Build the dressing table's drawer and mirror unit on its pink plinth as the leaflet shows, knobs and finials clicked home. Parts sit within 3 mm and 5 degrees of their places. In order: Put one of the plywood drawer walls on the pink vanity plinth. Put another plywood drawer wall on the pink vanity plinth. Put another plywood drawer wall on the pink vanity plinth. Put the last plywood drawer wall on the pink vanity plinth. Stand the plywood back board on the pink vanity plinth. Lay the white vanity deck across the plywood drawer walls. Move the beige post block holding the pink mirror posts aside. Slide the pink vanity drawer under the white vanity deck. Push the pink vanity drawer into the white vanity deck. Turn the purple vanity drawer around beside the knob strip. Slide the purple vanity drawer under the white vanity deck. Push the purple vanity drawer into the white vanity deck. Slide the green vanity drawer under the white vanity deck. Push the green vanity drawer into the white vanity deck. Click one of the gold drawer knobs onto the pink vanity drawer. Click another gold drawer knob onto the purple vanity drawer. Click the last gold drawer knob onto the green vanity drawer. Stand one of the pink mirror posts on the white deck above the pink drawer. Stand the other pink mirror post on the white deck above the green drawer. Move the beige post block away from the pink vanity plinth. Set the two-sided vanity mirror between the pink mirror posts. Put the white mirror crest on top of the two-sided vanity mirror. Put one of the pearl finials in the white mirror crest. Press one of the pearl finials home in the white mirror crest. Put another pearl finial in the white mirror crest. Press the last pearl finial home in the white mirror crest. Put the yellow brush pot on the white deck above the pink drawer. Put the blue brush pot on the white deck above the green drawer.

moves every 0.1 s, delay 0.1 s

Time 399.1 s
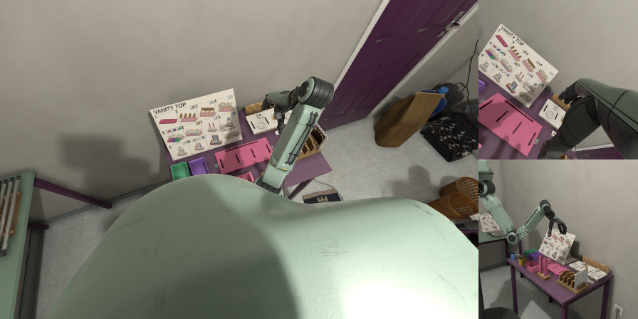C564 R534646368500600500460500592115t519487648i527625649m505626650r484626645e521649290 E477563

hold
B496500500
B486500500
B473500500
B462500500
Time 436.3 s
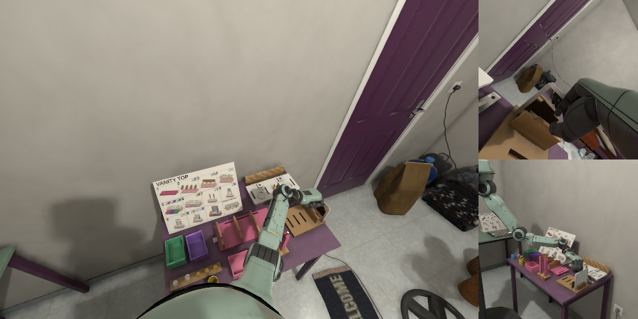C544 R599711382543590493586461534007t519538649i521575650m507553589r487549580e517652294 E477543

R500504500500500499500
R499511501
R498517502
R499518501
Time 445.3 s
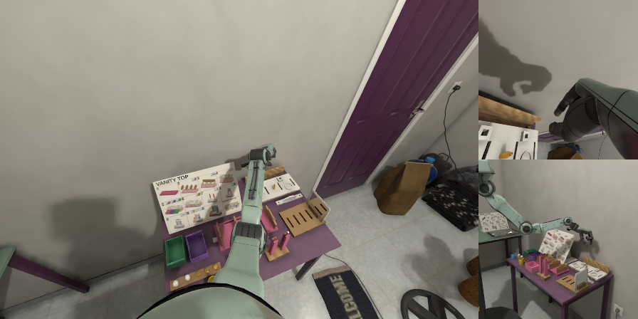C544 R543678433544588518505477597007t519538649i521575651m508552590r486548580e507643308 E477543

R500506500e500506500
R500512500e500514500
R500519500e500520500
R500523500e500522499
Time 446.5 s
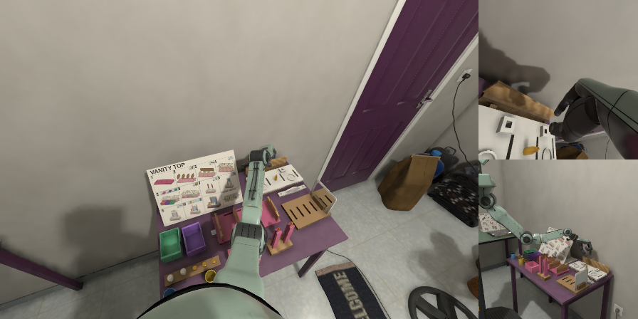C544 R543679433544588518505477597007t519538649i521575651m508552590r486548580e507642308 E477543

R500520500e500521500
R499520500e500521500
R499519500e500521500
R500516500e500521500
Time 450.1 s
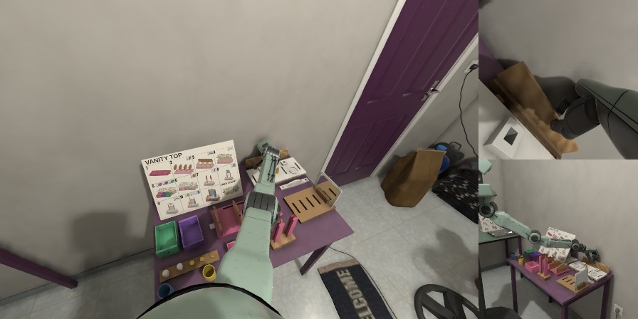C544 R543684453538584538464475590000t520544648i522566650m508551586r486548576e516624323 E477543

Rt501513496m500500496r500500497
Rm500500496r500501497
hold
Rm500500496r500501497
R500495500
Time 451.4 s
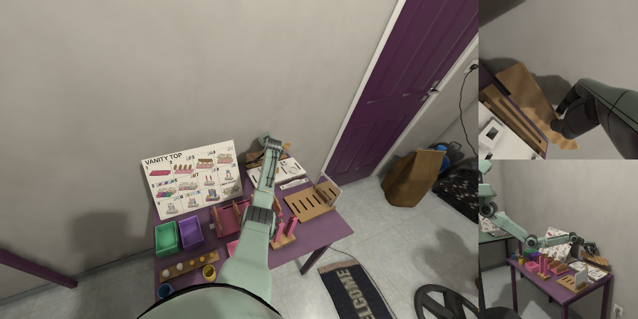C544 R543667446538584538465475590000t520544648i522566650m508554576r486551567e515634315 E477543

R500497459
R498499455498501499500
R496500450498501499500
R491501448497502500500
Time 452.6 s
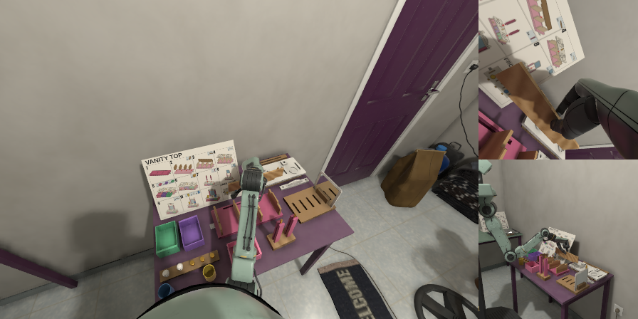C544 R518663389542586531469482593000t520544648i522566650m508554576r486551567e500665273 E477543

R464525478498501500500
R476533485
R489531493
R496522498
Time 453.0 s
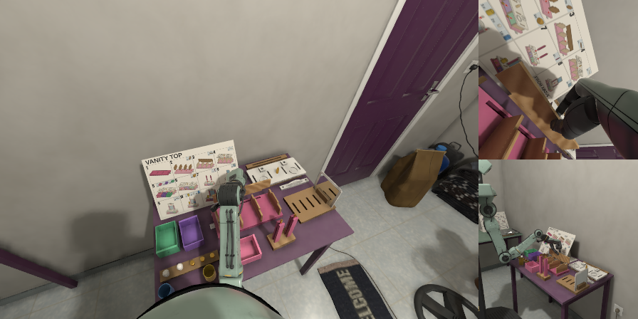C544 R503672380543586528471484594000t520544648i522566650m508554576r486551567e495668261 E477543

R499509500
R500502499
R500500499
hold
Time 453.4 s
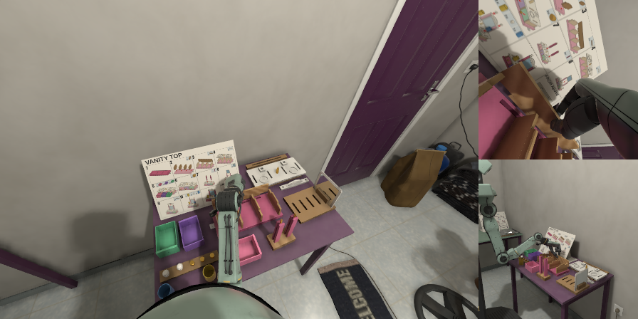C544 R502678379543586528471484594000t520544648i522566650m508554576r486551567e495669258 E477543

hold
R501500499502499500500
R502501496
R503502493
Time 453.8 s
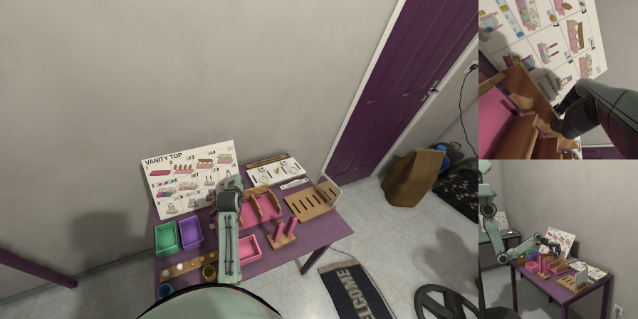C544 R502678379543586529470483594000t520544648i522566650m508554576r486551567e495669257 E477543

R503503493
R501505496
R500505499
R500506500
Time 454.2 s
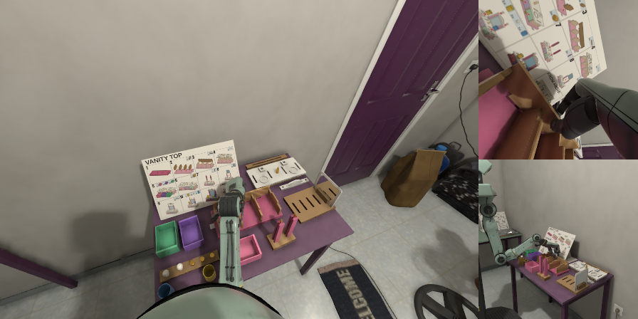C544 R503680376543585530470483594000t520544648i522566650m508554576r486551567e495669254 E477543

R500508500
R500510500
R500509500
hold
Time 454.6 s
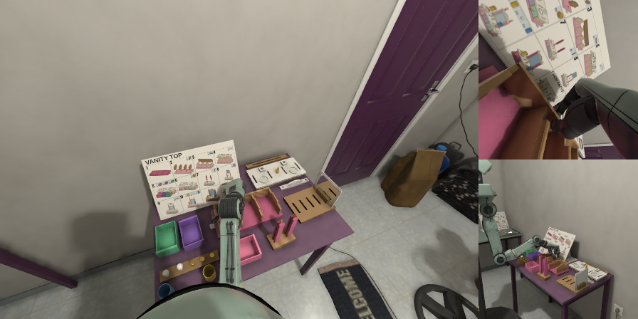C544 R503683376543585529470483594000t520544648i522566650m508554576r486551567e495669252 E477543

R500502499
hold
hold
Rt501507498i501494498
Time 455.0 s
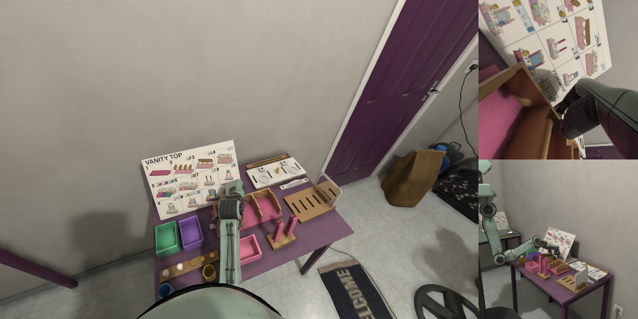C544 R503684376543585530470482594000t519545648i522566650m508554576r486551567e495670252 E477543

Rt500499500i500499500
R500502500i500501500
Rt500499500
Ri500501500
Rt501499500i500501500
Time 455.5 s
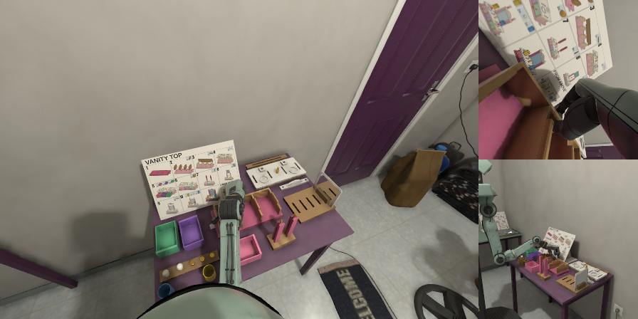C544 R503685376543585530470483594000t519543648i522568650m508554576r486551567e495670252 E477543

Rt500495500i499505500m500500501r500500501
Rt501492500i499508500m500500502r500498506
Rt500495500m500499508r500499506
Rm500499505r500499507
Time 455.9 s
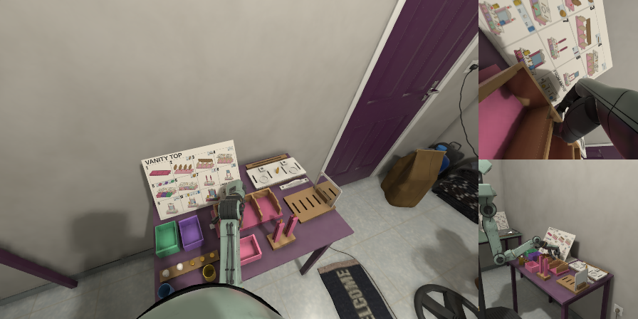C544 R503685376543585530470483594008t520537649i521574650m508554578r486550571e495670252 E477543

Ri500501500m500499508r500499506
Rt500501500m500500506r500498505
R500495500m500500506r500499503
R500485500
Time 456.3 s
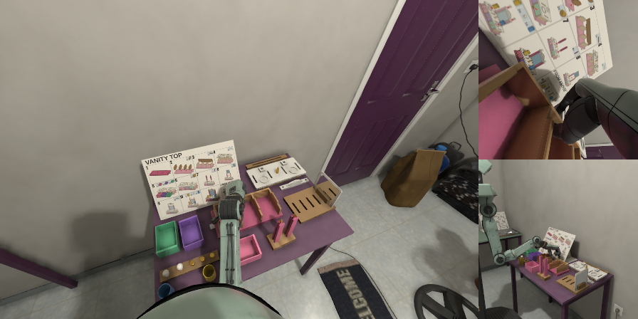C544 R503684376543585529470483594009t519536649i521576650m508552587r486548579e495670252 E477543

R500479500r500500501
R500479500
R500484500
R500492501
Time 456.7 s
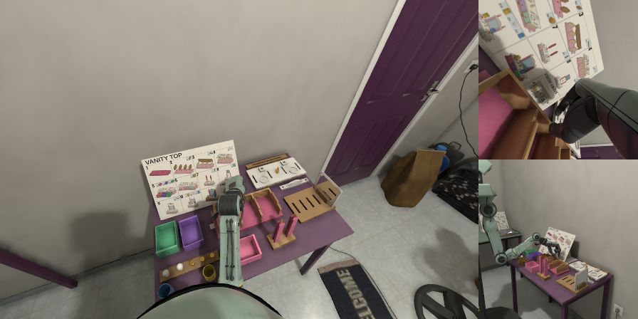C544 R503676376543585530470482594008t520537648i521576650m508552589r486548580e495669255 E477543

hold
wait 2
Rt500498500i500502500m499500501
Rt499488503i500514503m499501514
Rt499471503i502529503m498511537
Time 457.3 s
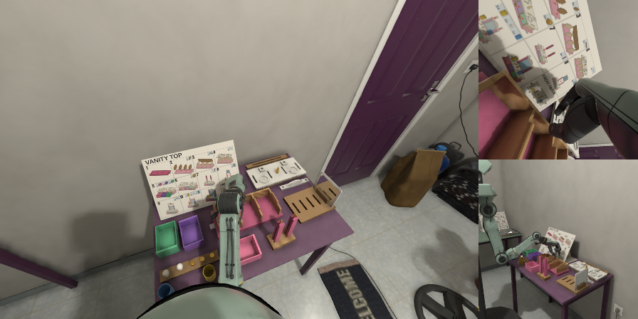C544 R503675377543585530470483594010t519535649i521578651m508552591r486548580e495669256 E477543

Rt500461500i506538500m498545554
Rt501466497i506533496m501571542
Rt501478496i507520496
hold
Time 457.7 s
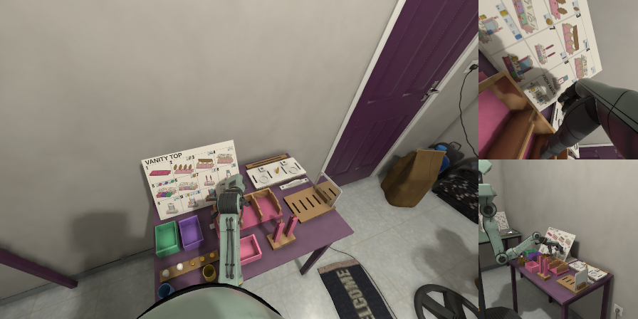C544 R503675377543585530470483594103t519493649i527621650m507609650r486548580e495669256 E477543

Rm501508499
Ri501500500
hold
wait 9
R502489502500501501500t500506501i500495501m500498500
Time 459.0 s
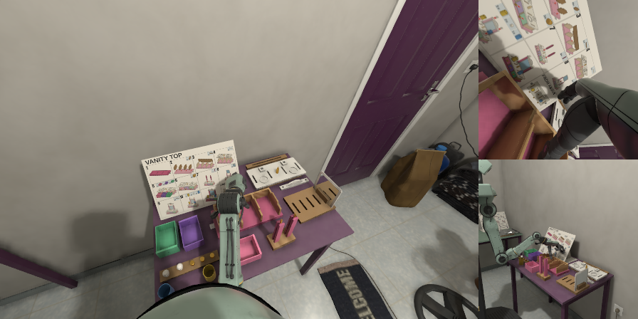C544 R503675377543585530470483594115t519487647i531625649m508625650r486548580e495669256 E477543

R505480504500503502500t500510501i500492501m500494500
R509483509500505503500t500511501i500490500m500491500
R513492513499507504500t500510500i500490500m500490500
R516497516499508505500t500510500i500490500m500490500
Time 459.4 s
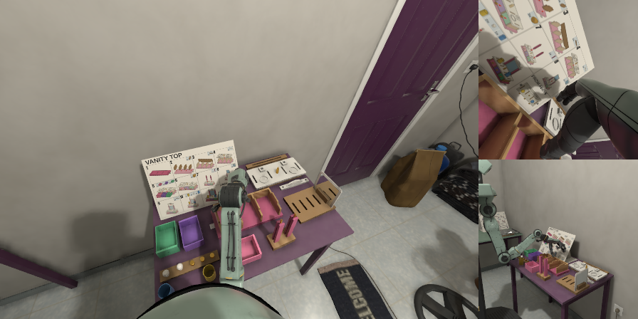C544 R506669379541587527476482595099t520498649i530615650m508618650r486548580e495668261 E477543

R516500516500507505500t500511500i500490500m500489500
R516502515500507504500t500511500i500490500m500489500
R516502515499508504500t500511500i500490500m500489500
R515502515499508505500t500510500i500490500m500490500
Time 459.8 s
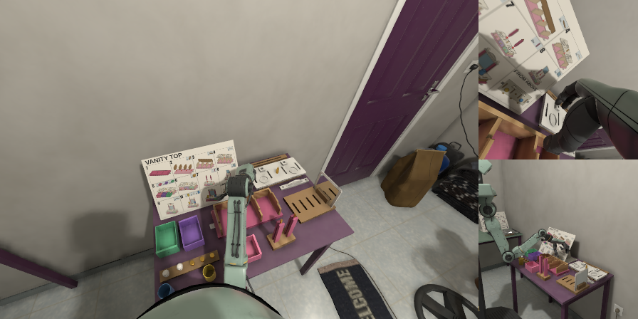C544 R513669386537590521488482598071t520512649i530601650m508604650r486548580e497666270 E477543

R516503515500508505500t500509500i500490500m500490500
R516503514500508504500t500509500i500489500m500489500
R515502514500507504500t500509500i500489500m500489500
R515502515500507504500t500509500i500489500m500489500
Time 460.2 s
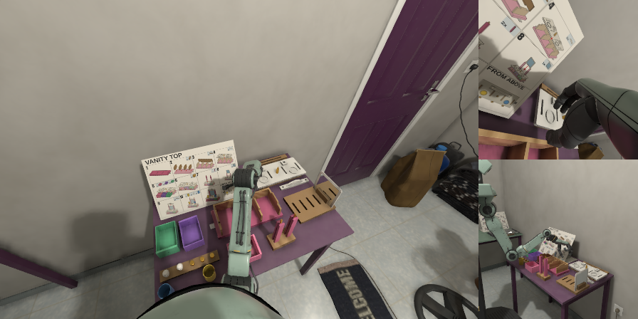C544 R520671392533593516502482598046t520524649i530588650m508590650r486548580e498663277 E477543

R516502515500508505500t500508500i500495500m500495500
R516502515499508505500t500503500i500496500m500495500
R516502515499508504500t500499500i500499500m500499500
R515502515500508504500t500503499i500496499m500497499r500500499
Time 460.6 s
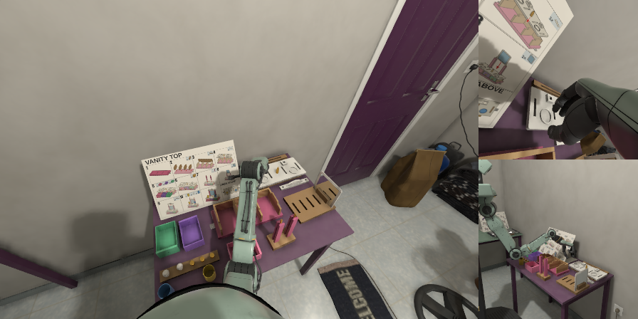C544 R527672399527596511515485598030t520531649i530579650m508581650r486548580e501660285 E477543

R515502514500507504500t500502500i500499500m500499500r500501500
R516502514500507504500t500503500i500499500m500499500r500501500
R516502515500508505500t500507498i500497499m500497499r500500498
R516502515500508505500t500501500i501500500m500499500r500499500
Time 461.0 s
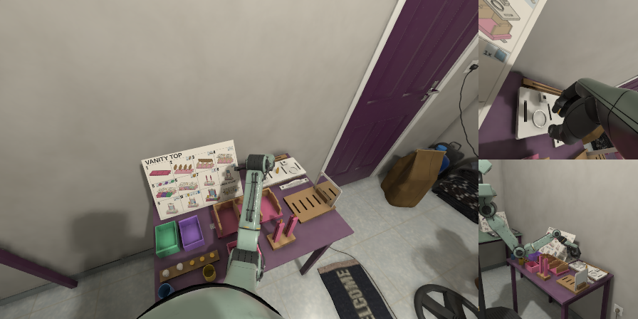C544 R534673405522597507527487595026t520534649i530578650m508579649r486549579e504655292 E477543

R516502515500507504500t500498500i500502500
R516502514500507504500
R516502514500508504500
R516503515500508505500
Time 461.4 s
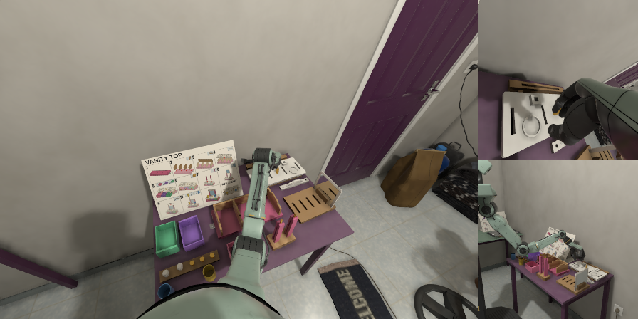C544 R541674412515599504539490591026t520534648i531579650m508579649r486548579e508650300 E477543

R516502515500508505500
R516502514499508504500
R516502514500507504500
R516502515500507504500
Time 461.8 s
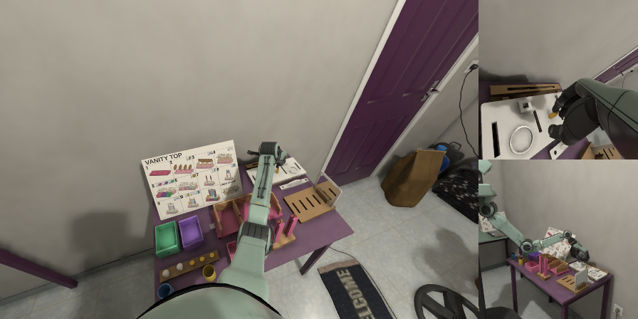C544 R548676418508600501551495586026t520533648i530579650m508579649r486548579e511643308 E477543

R516502514500508504500
R515502513500508504500
R513502512500506504500
R507500507500503502500
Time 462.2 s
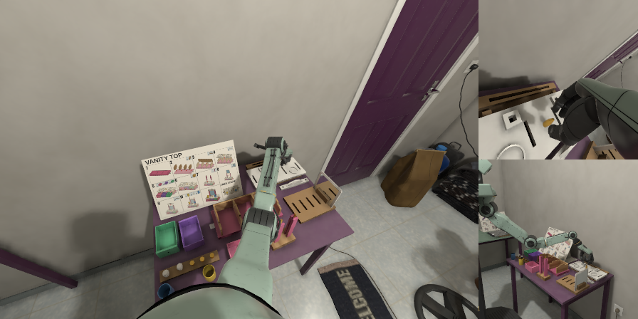C544 R554677425501600500561500579026t520533648i530579650m508579649r486548579e516634315 E477543

hold
hold
hold
R499507500501501500500
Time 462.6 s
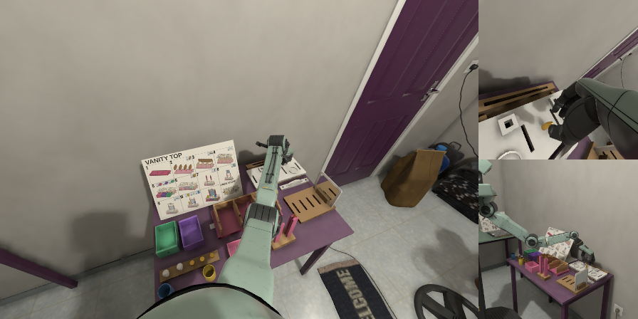C544 R555677426500600500562500578026t520533648i530579650m508579649r486548579e517631317 E477543

R499514500
R499519499
R500520500
R500519500
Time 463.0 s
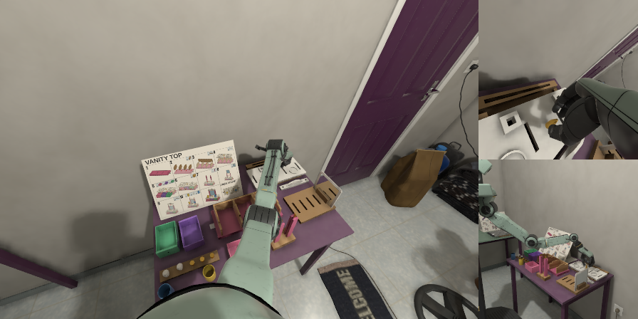C544 R555684426500600500563500578026t520533648i530579650m508579649r486548579e517632316 E477543

R500516500t500501500m500499500
R500510499t500504500i500496500m500496500
R500504499
Rt500504500i500496500m500496500
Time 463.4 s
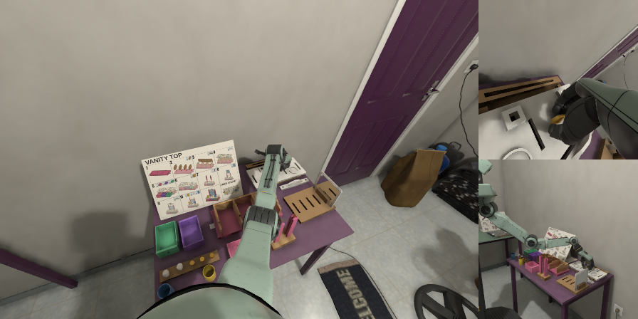C544 R555689426500600500563500578022t520535648i530577650m508576650r486548579e517633316 E477543

Rt500503500i500496500m500496500
Rt500503500i500496500m500496500
Rt500499500i500496500m500496500
Ri500496500m500496500
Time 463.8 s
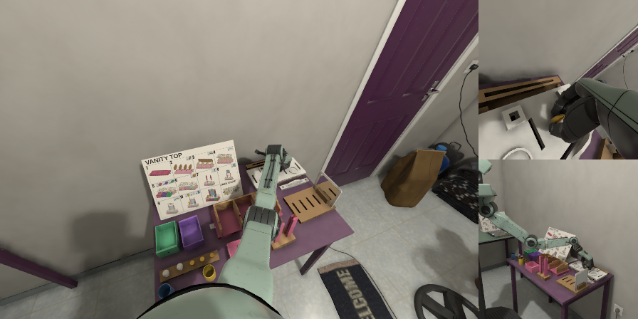C544 R555689426500600500563500578015t520538649i530572650m508571650r486548579e517633316 E477543

Ri500496500m500496500
Ri500496500m500495500
Ri500495500m500495500
Ri500495500m500495500
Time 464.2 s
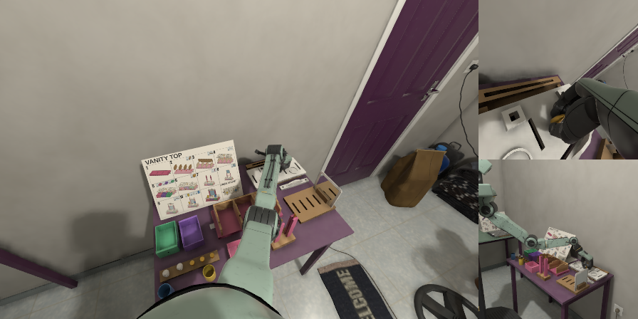C544 R555689426500600500563500578010t520537648i531567650m508566650r486548579e517633316 E477543

Rt500501500i500500499m500499500
Rt500508499i499499499m500498499r500501499
Rt501514496i499497498m499496497r500500497
R500499500t501516495i499494498m499494496r500500496
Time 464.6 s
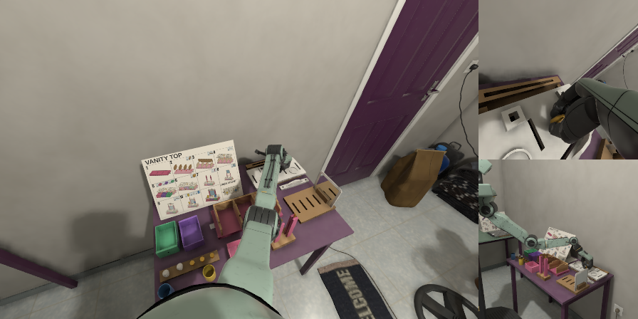C544 R555689426500600500563500578008t520538649i530565650m508565650r486548579e517633316 E477543

R500492501t501514496
R500481501t500511497i499493498m500494498r500500497
R500469499t500512497i498492498m500494498r500500497
R500463494t500512497i498491497r500501497
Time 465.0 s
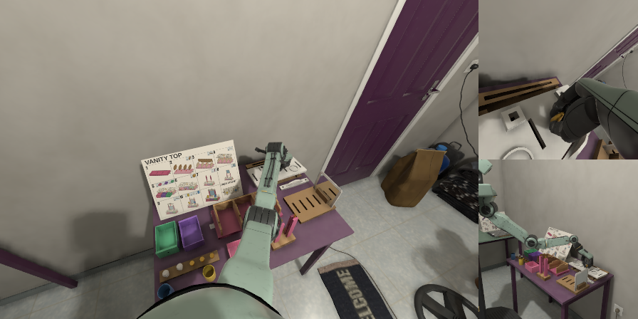C544 R555684425500600500563500578005t520540648i531566650m508563649r486548574e516633316 E477543

R499466484t500513496r500501497
R498474475501500501500r500501497
R496480469
R493486463501500501500r500501497
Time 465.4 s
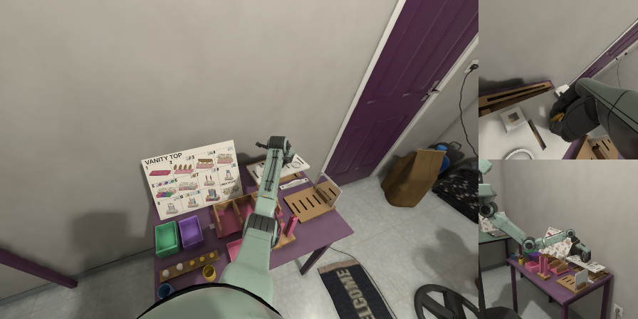C544 R554671417500600502563498578005t520540648i532565650m508563650r486549570e516638312 E477543

R490492458
R482495456501500501500
R473494457501500501500r500502499
R466494458501500502500
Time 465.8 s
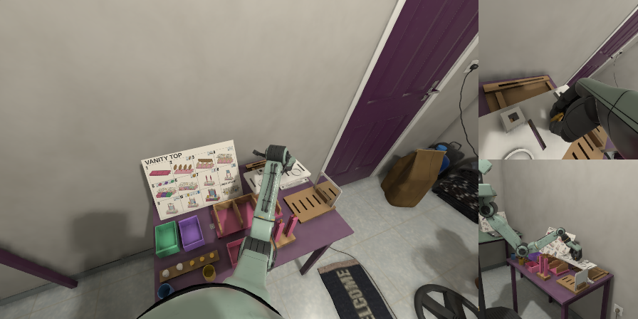C544 R548668399499600505563497578005t520540648i532565650m508563650r486550568e513650299 E477543

R463494460501500502500
R462494462501500501500
R462494462501500501500
R461494462501500502500
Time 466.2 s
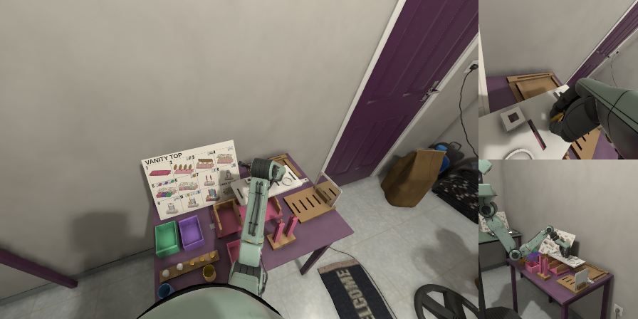C544 R532665382498600509563495577005t520540648i532565650m508563650r486552567e505660284 E477543

R461495462
R463497463501500501500
R465502466501500501500
R475510476
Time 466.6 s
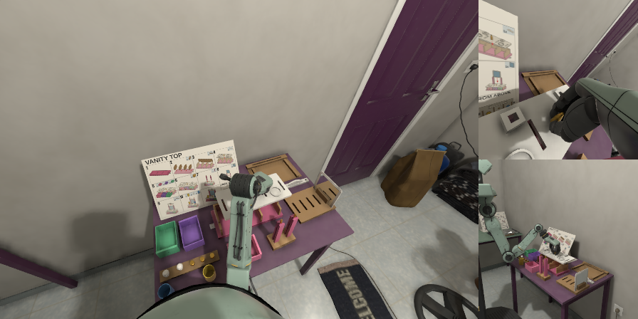C544 R516664366497599512564493577005t520540648i532565650m508563650r486552567e498666270 E477543

R488518488500500501500
R496516496
hold
hold
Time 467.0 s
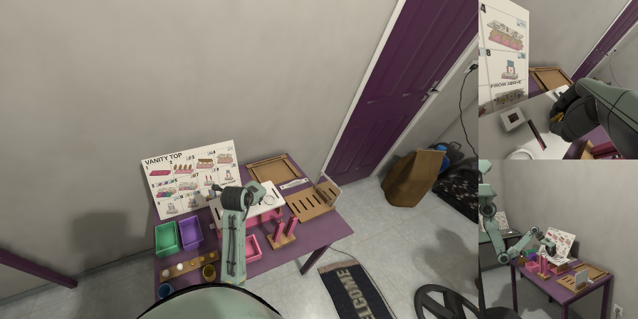C544 R511670361496599512564493577005t520540648i532565650m508563650r486552567e496668260 E477543

hold
R499499499499502499500i497491496
R498499499499504498500
R498501499499503498500
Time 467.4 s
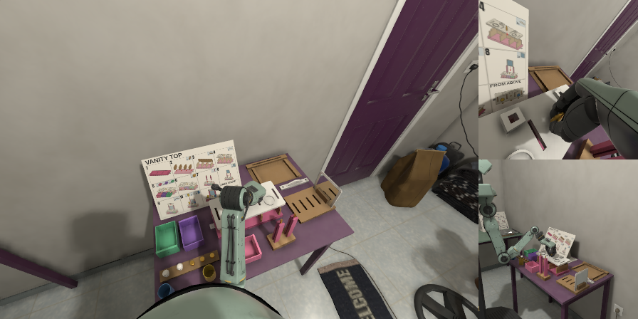C544 R511670360498599511565493575005t520540648i531565650m508563650r486552567e496668261 E477543

R498503499499502499500
R499502499
hold
hold
